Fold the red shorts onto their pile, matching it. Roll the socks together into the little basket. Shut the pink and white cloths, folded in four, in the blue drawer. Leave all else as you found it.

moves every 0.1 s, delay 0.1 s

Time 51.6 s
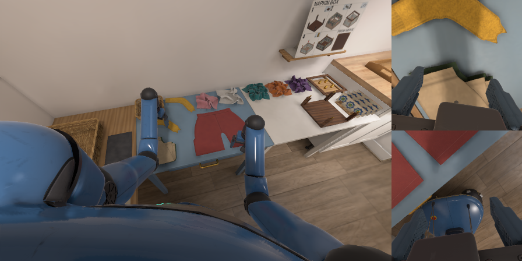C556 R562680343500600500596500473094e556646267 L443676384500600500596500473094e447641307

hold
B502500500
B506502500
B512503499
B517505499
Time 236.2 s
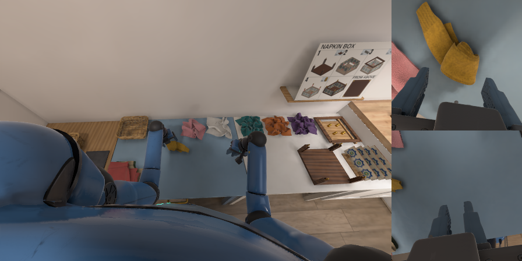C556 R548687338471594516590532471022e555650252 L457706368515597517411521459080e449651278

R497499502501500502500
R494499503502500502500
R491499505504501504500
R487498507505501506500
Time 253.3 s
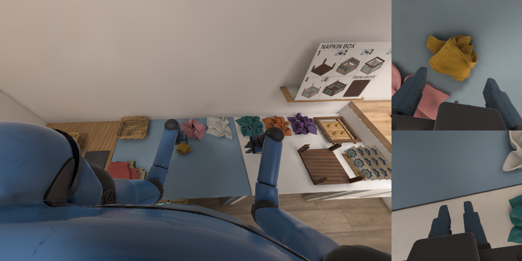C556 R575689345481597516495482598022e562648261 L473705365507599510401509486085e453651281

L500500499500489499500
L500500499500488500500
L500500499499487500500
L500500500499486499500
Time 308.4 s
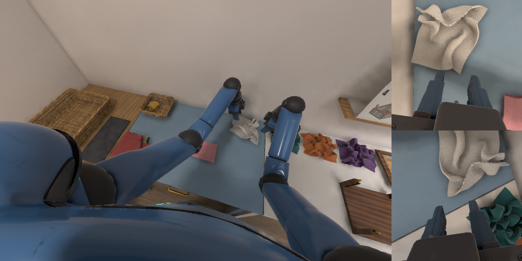C556 R592658362497598522552483583036e570636282 L560658383535594503460517410036e492618319

R500519500e500520500 L500519500e500520500
R500519500e500520500 L500519499e500520500
R500519500e500520500 L500519499e500520500
R500519499e500520500 L500519500e500520500
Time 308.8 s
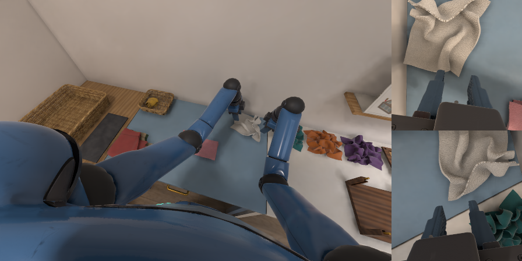C556 R592659362497598522552483583036e570636282 L560659383535594503460517410036e492618319

R500519499e500521500 L500520500e500520500
R500521500e500521500 L500520500e500520500
R500520500e500520500 L500519500e500520500
R500518500e500520500 L500518500e500520500
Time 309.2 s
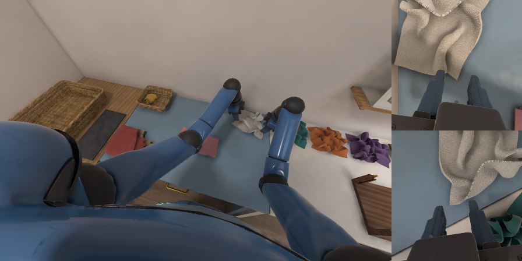C556 R592659362497598522552483583036e570636282 L560659383535594503460517410036e492618319

R500515500e500519501 L500515500e500519501
R500509500e500514502 L500509500e501514501
hold
hold
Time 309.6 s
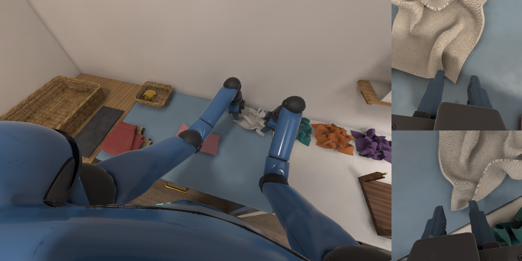C556 R592657362497598522552483583036e571636282 L560657383535594503460517410036e492618319

L499500499
hold
hold
R500506500498502500500 L501505500499502502500
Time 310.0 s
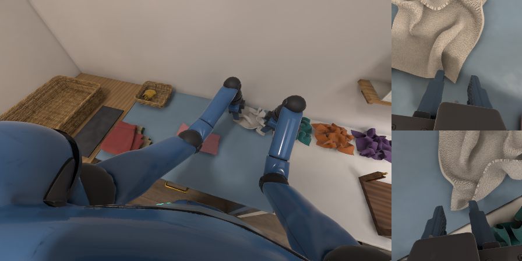C556 R593657362497598522552483583036e571636282 L560657383535594503460518410036e492618319

R499511501495504501500 L502510499498503504500
R499514502494506501500 L502513499498504506500
R500516502493507501500 L502516500498504507500
R500517502494506501500 L502515500499503505500
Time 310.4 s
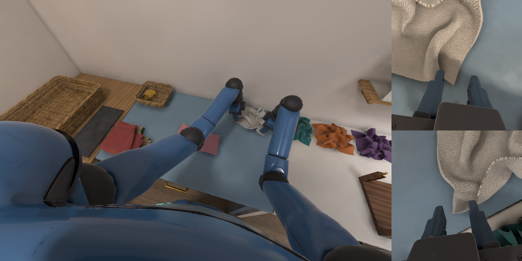C556 R592661363497599516557488581036e570635284 L561661383530595499456513411036e495615321

R500515502496504501500 L501514500499503504500
R500512501 L500512501
R500510501500501500500 L500509502
R501510500 L500510501
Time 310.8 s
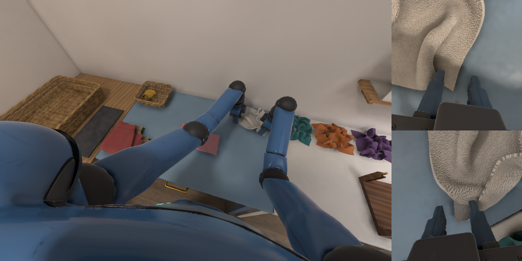C556 R592668363496599510562495578036e571634285 L561667383524597496451509413036e498609323

R501509500 L501509501
R501507500 L501507501
R501505500500500500493 L500505502500500500492
R501503501 L500503502
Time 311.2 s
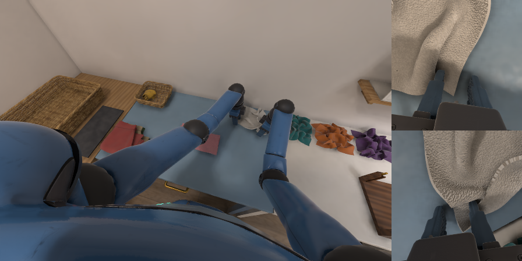C556 R593672364497599510563494578036e570634285 L562671384524597496451509413036e498608324

R502502502500500500488 L501501502500500500486
R503502502 L502501502
R503502503499500500482 L502501503500500500495
R502502502 L502501503
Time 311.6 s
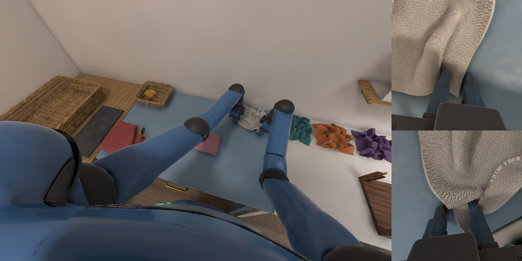C556 R594672365497599510563494578026e571634285 L562672385524597496451509413022e499605325

R501502502500500501495 L501501502500500500495
R502503502 L501501503
R502503502500500500494 L501501503500500500494
R502503503499500500494 L502501503500500500494
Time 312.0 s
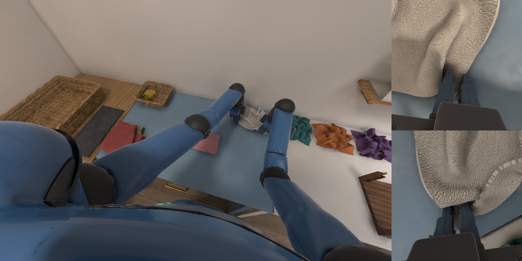C556 R595672366497599510563494578012e572633287 L563672386524597497451509413013e500602326

R502503502 L502502503
L501502502
R501503501
hold
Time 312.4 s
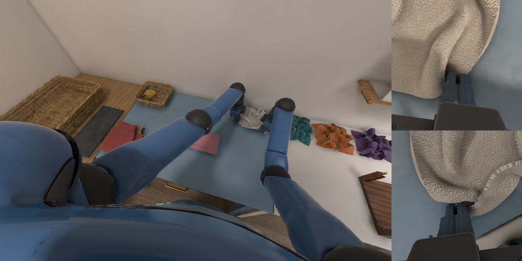C556 R595672367497599510562495578004e572632288 L563672387524597497451509413005e501599328

hold
R500501500501500500500 L500500499
R500498499502499499500 L499497498
R500495499502499499500 L498494496
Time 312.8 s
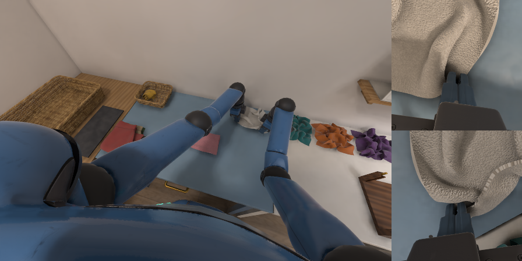C556 R595671366497599511562494578004e572632287 L563671387524597497451509413005e501600327

R500492499503499499500 L498491495
R499490498503498499500 L497490493
R499489496504497498500 L497489492
R499488495505496498500 L497489491501499500500
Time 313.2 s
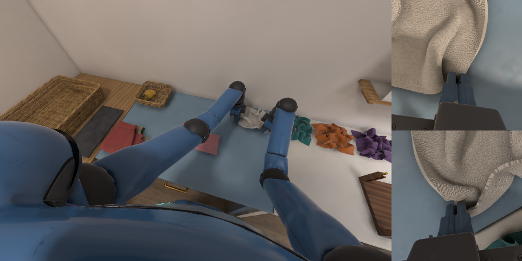C556 R595668366499599515560489579004e571634285 L562668384524597497451509413005e499607324

R499487494506495499500 L496488490503498499500
R499486491507494499500 L495487488506498498500
R499485487507492498500 L495486485509497498500
R498485485508491497500 L494485484511496497500
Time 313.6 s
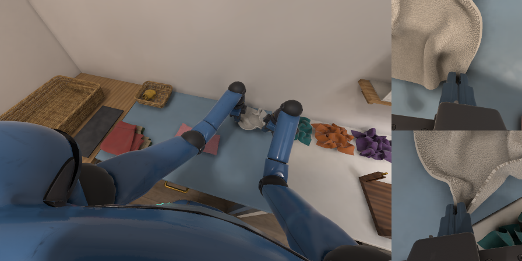C556 R594662362499597524553480582004e570637280 L560662379526597504454516413005e495617318

R497484485509491497500 L493484484511496497500
R498484485509491498500 L493484484511496497500
R499484486509492498500 L494484484510496497500
R499484487508493498500 L493484483509496497500
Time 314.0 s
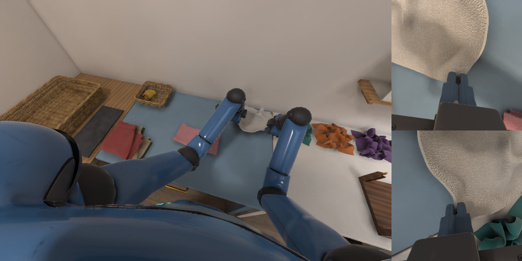C556 R593654355499592539539465585004e568643270 L557654372530592524462535414005e489632304

R498483487508494498500 L492483483509496497500
R498482487509494497500 L492483482509495497500
R498481487509494497500 L491482481509495497500
R499483487508495497500 L491483481508495497500
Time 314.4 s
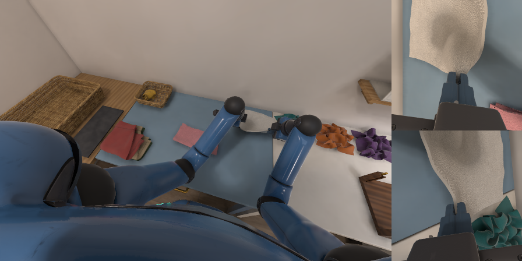C556 R593647350499587549530453583004e568645265 L553647365532587537469546417005e486637297

R499485488507496497500 L492485483507495498500
R499487491506496498500 L494488486506496498500
R500490493505497498500 L495490490505497498500
L498494495
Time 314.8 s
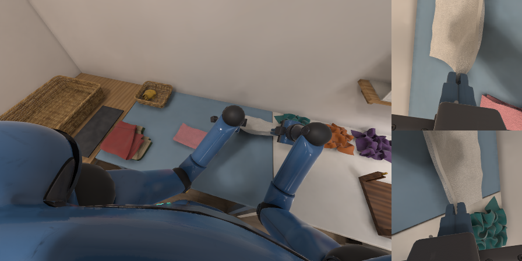C556 R592641345499582558523444580004e567647260 L550641358533582548476556421005e483642290

L499498499501499500500
R500500500
hold
hold
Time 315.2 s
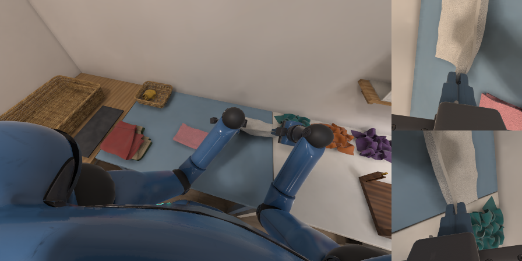C556 R592640344499581559522443579004e566648258 L550640357532581550477558421005e482642288

R500497500 L500497499
R500491500e500492500 L500492499e500492500
R500484500e499484499 L500485500e500483500
R499479500e500479499 L500479500e500479501
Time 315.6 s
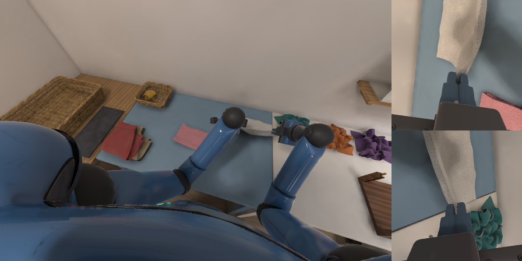C556 R592640345499581559522443579004e567649259 L550640357532581550477558421005e482643288

R499475499e501479502 L499474499e502478502
R500474500e501479503 L500474500e502478502
R500478500e501479501 L500478500e501479501
R500480500e500480499 L500480500e500480500
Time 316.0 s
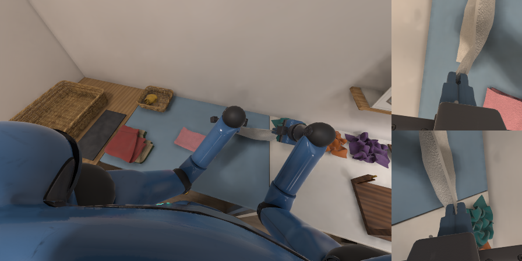C556 R592638345499581559522443579004e567649260 L550638357532581550477558421005e483643289

R500480500e500480499 L500480500e500480500
R500478500e500480500 L500479500e501479501
R500479500e500480499 L500480500e500480500
R500480500e499480499 L500480500e500480500
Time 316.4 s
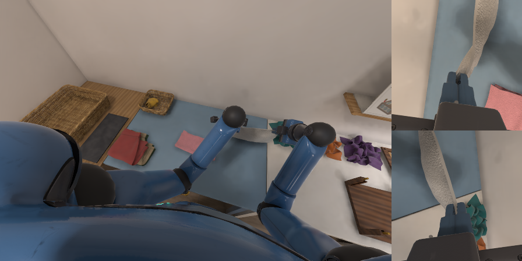C556 R592638345499581559522443579004e567648260 L550638357532581550477557421005e483643289

R500480500e500480499 L500480500e500480500
R500480500e500480499 L500479500e500480500
R500482500e499481498 L500481499e499480499
R500487499e497482494 L500486499e497482498
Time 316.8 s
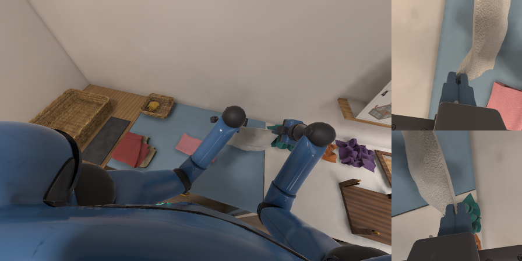C556 R592638345499581559522443579004e567648260 L550638357532581550477558421005e483643289

R500493499e498490496 L499493500e498489498
hold
hold
hold
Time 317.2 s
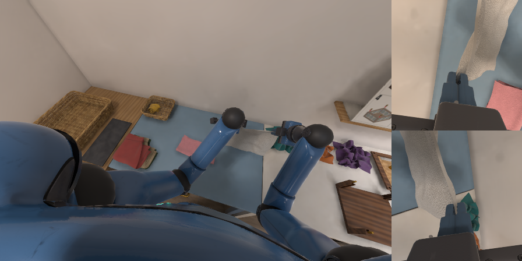C556 R592640345499581559522443579004e567648259 L550640357532581550477557421005e482642289

hold
hold
L500499499
hold
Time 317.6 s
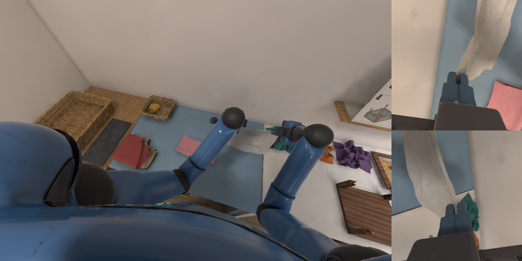C556 R592640345499581559522443579004e566648259 L550640357532581550477557421005e482642289

hold
L500500500
hold
R499500499 L499501499
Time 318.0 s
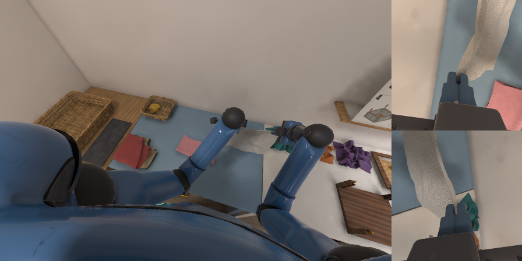C556 R592640345499581559522443579004e566648259 L550640357532581550477558421005e482642288

R498503497 L498504496
R497507494 L497507494
R497509492 L497509492
R497510491501500500500 L496511491
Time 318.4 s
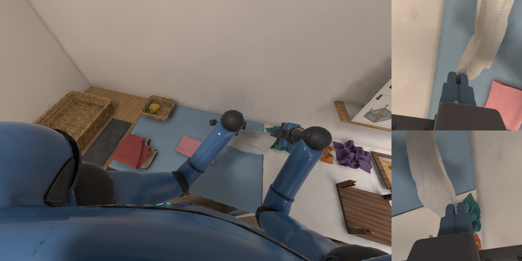C556 R591642343499581559522443579004e565649257 L549642355532581550477557421005e481643287

R496512490 L495512490
R496513489 L495513489
R496513488 L496513489
R496513488 L496513488499500500500
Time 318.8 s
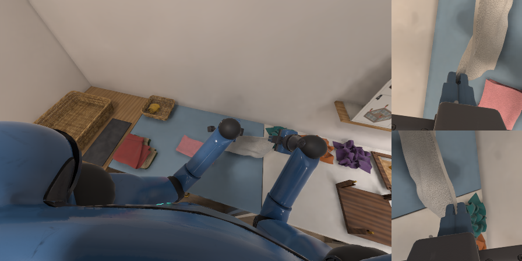C556 R590648338499580559522442579004e562651250 L547648351532581550477558421005e476646283

R496513487 L496512487
R496512487499500501500 L496513486
R496512485498500501500 L496513485499500500500
R496513484 L496513485498500501500
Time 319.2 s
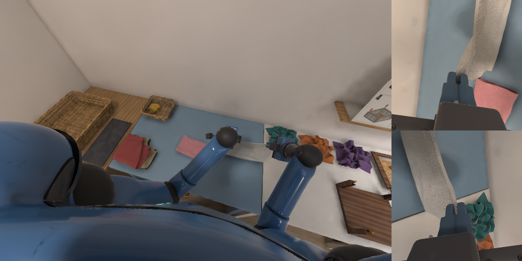C556 R588654333498581559523443579004e558652242 L545654345532581549477557421005e471649278

R495514484498500500500 L495513484497500501500
R495514483497500501500 L495513483497500501500
R495513483497500501500 L495514483497500501500
R495513483497500501500 L495514483497500501500
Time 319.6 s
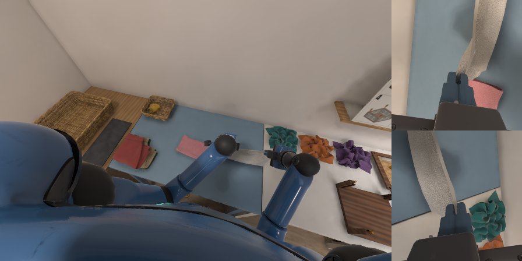C556 R586660325497583555523447581004e553653233 L543661337531584545476553418005e466651273

R496513484497500501500 L495513483497500500500
R496513484497500501500 L496513484497500500500
R495514484496500501500 L496514485496500501500
R495515484496500501500 L495515484496500502500
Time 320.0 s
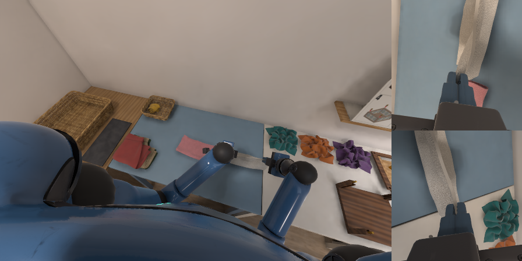C556 R584666318496585552524450583004e550652228 L541666331530586542476549416005e462651270

R496515484495500501500 L495515484495500502500
R496515484495500501500 L496515484495500501500
R496515484494500501500 L496515483495500501500
R495515484494500501500 L496514484494500502500
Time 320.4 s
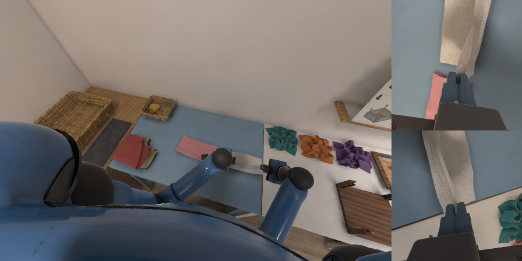C556 R582673311495589546525457587004e547652222 L539673323528589536475543413005e459652267

R496513486495500502500 L495513486495500502500
R497511488496500502500 L496511488496500501500
R497509490496500501500 L498509490496500501500
R497507493 L499506493
